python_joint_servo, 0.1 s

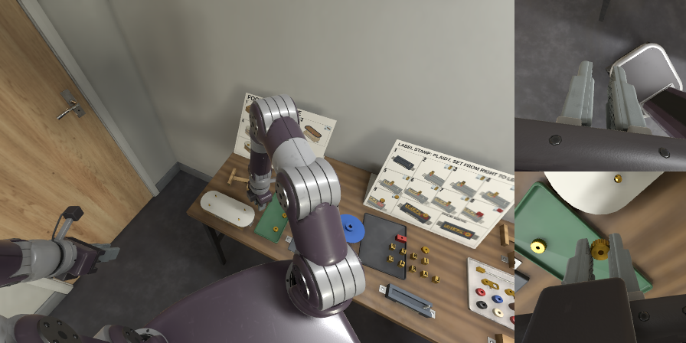R joints 3 49 19 104 -2 9 -98, 414 -210 81, -1 -1 -100, 99 12 -1, 19. L joints 30 4 15 138 57 27 55, 332 245 294, 30 -26 -92, -67 -74 -1, 18. Torso joints 852. Base. Head -23 53. Camera 11 -28 880, 56 -23 -80, -39 -92 0
right.servo_j([0.056, 0.853, 0.330, 1.808, -0.036, 0.155, -1.713])
right.gripper.move(0.019)
left.servo_j([0.516, 0.065, 0.257, 2.410, 0.998, 0.467, 0.966])
left.gripper.move(0.018)
torso.move(0.852)
base.move(0.000, 0.000, 0.000)
head.move(-0.398, 0.921)

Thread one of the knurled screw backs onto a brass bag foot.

right.servo_j([-0.034, 0.860, 0.327, 1.789, 0.019, 0.175, -2.103])
right.gripper.move(0.014)
left.servo_j([0.517, 0.064, 0.257, 2.411, 0.999, 0.468, 0.964])
